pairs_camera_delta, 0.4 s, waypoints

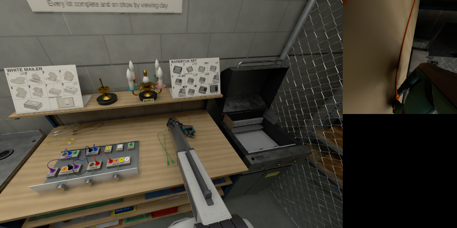R 192 198 1075, 57 81 -13, 75 -45 49, 0, tips 14 37 120, 17 59 122, 6 34 81, -8 30 74, -17 32 65. Base. Camera 825, 0 -79 -61

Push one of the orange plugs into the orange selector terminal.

position x=+0 y=-10 z=-7 rotation rx=+0.0 ry=-0.1 rz=+0.0 thumb thumb_x=+1 thumb_y=+4 thumb_z=+0 index index_x=+0 index_y=-3 index_z=-1 middle middle_x=+0 middle_y=-2 middle_z=-6 ring ring_x=+0 ring_y=-2 ring_z=-6 little little_x=+1 little_y=-1 little_z=-5 | base forward=+0 left=+0 turn_left=+0.0
